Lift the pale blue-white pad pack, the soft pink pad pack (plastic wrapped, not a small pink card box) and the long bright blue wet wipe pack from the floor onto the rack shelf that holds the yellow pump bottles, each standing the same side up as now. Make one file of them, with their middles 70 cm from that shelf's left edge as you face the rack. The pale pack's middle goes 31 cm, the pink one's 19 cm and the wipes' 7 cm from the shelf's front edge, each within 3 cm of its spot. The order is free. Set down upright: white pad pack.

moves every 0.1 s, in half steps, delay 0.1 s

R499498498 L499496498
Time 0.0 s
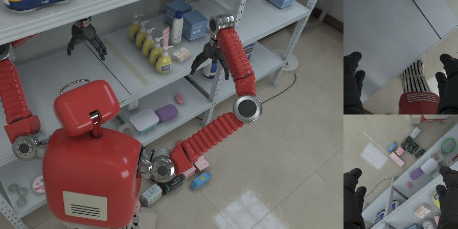C551 R561715487500600500401500514126t518426647i518574647m482574647r482426647e584694418 L429719512500600500599500486126t518574647i518426647m482426647r482574647e365682466

R497510497502496499500
R492532494504488499500
R487554489504480501500
R484570488506476500500
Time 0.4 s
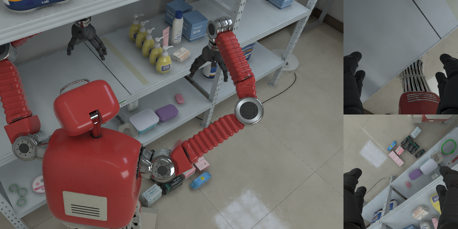C551 R560720487500600502400500508126t518426647i518574647m482574647r482426647e585695417 L429719512500600500599500486126t518574647i518426647m482426647r482574647e365682466

R482582487508472500500
R477594486511466501500
R477600484513464501500t500504500i500496500m500496500r500504500e532552468
R477602484513464501500t500507500i500493500m500493500r500507500e530552466
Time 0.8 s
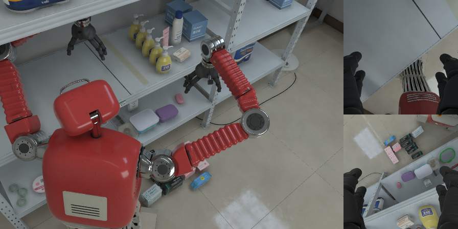C551 R556739484499600508401501486126t518426647i518573647m482574647r482426647e592706412 L429719512500600500599500486126t518574647i518426647m482426647r482574647e365682466

R476600482511464503500t500510500i500491500m500491500r500509500e527554469
R477602484512462505500t500502501i500498501m500498501r500502501e523554471 L499498498
R477598486512464505500t500504501i500493502m500493502r500507502
R477598484512464505500t500499499i500498499m500498499r500502499
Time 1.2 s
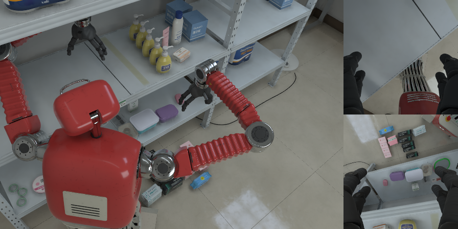C551 R551761482495599516408502460116t518434647i518566647m482566647r482434647e598717405 L429719512500600500599500486126t518574647i518426647m482426647r482574647e365682466

R479598483512464505500t500502499
R479598483512464505500i500503499m500503499r500497499
R479598483512464505500t500504501i500496501m500496501r500504501
R479600483512462507500t500501500i500499500m500499500r500501500
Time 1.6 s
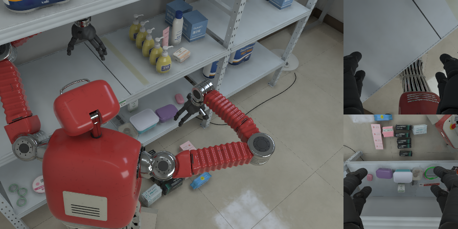C551 R546783479487597522422503437111t518436647i518564647m482564647r482436647e601727400 L429719512500600500599500486126t518574647i518426647m482426647r482574647e365682466

R479596485510464507500t500502500i500498500m500498500r500503500
R479598483510464507500t500505501i500493501m500493501r500507501
R479600483510464507500t500501500i500499500m500499500r500501500
R479598483510464507500t500498499i500502499m500502499r500497499
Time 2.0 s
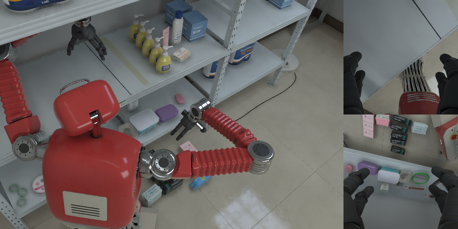C551 R541804476475594524442505419101t518441648i518558648m482558648r482442648e602735396 L429719512500600500599500486126t518574647i518426647m482426647r482574647e365682466

R477600486510464507500t500497499
R477600486510464507500
R479602485510464505500
R479604483510464505500
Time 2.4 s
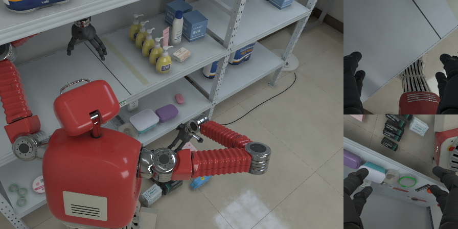C551 R536826473464591522465509407108t518438647i518562647m482562647r482438647e602740398 L429719512500600500599500486126t518574647i518426647m482426647r482574647e365682466

R477604484510464505500
R477606484507464504500e488542547
R477606484509464504500
R477604486509466504500
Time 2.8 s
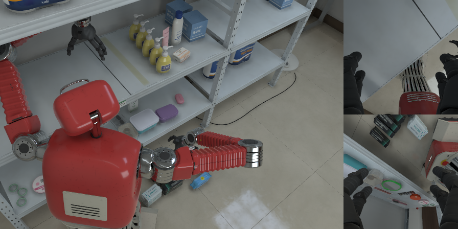C551 R530852469455588516494515401108t518438647i518562646m482562646r482438646e599750410 L429719512500600500599500486126t518574647i518426647m482426647r482574647e365682466

R475608484511466501500
R475608484510468499500
R477604484512468499500e464560550
R477604486514468498500
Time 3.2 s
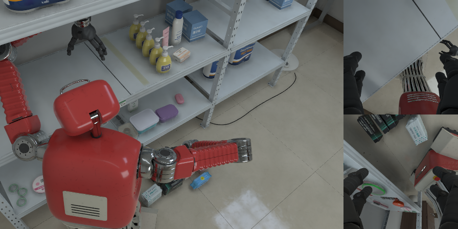C551 R525873466451587511515521403108t518438647i518562646m482562646r482438646e595759419 L429719512500600500599500486126t518574647i518426647m482426647r482574647e365682466

R477604486515470496500
R475606484515472496500
R475604486517472495500
R479598485517474495500
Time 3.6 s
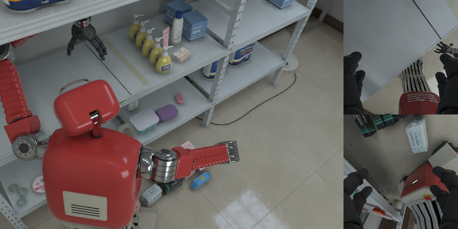C551 R520895463451587509536530412108t518438647i518562646m482562646r482438646e586775426 L429719512500600500599500486126t518574647i518426647m482426647r482574647e365682466

R482588487517476495500
R485570492515482496500
R490546495512488497500
R497518497
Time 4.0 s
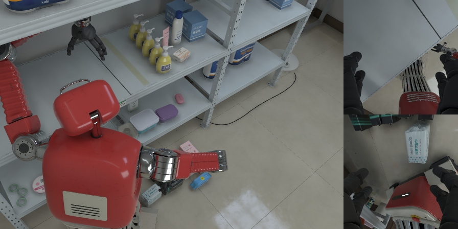C551 R516913461452587511550538422108t518438647i518562646m482562646r482438646e577791423 L429719512500600500599500486126t518574647i518426647m482426647r482574647e365682466

hold
hold
hold
R500498500
